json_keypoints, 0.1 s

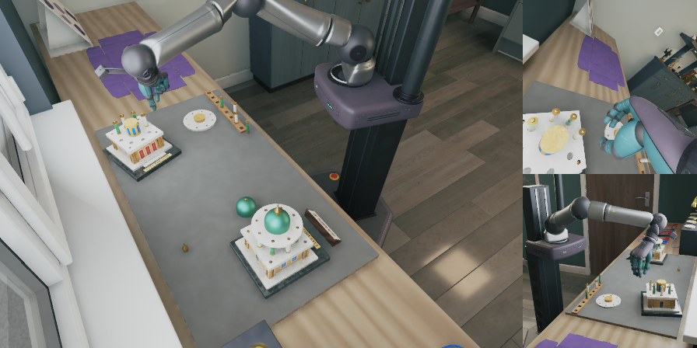R 679 -54 168, 0 -5 -100, -12 -99 5, 25, tips 15 27 125, 23 67 125, 7 67 125, -10 40 65, -22 39 59. Base. Camera 603 901 798, -18 -66 -73, -96 27 -1
{"arm": {"points": [678.7, -47.6, 288.3, 681.3, -31.3, 167.3, 675.8, -75.7, 169.5], "thumb": [14.9, 27.0, 124.6], "index": [23.3, 66.9, 125.3], "middle": [6.5, 66.7, 125.3], "ring": [-9.5, 40.2, 65.2], "little": [-21.5, 39.2, 59.2]}, "base": [0.0, 0.0, 0.000]}

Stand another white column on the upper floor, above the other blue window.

{"arm": {"points": [611.3, -69.3, 274.7, 612.1, -50.6, 154.1, 609.6, -95.3, 155.4], "thumb": [14.9, 26.3, 124.6], "index": [23.2, 67.1, 125.2], "middle": [6.5, 66.9, 125.3], "ring": [-9.6, 40.3, 65.6], "little": [-21.0, 39.2, 58.8]}, "base": [-0.1, 0.0, 0.000]}
